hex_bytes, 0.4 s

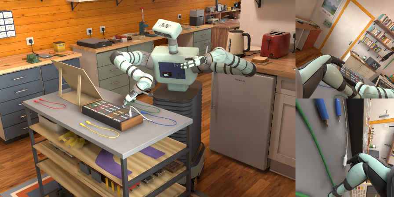R -151 728 1842, -30 76 58, -76 17 -62, 60, tips 13 -11 103, 13 88 104, 5 37 62. L 189 447 1738, -91 17 38, 36 -13 92, 81, tips 13 10 103, 18 -89 104, 3 -89 105. Base. Camera 748, -1 35 94, 100 4 0

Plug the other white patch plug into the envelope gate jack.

81784E7F284682E8957BD8058B37A27FF7587B5800800800800800800800800800000800800800800800800800800800800800800
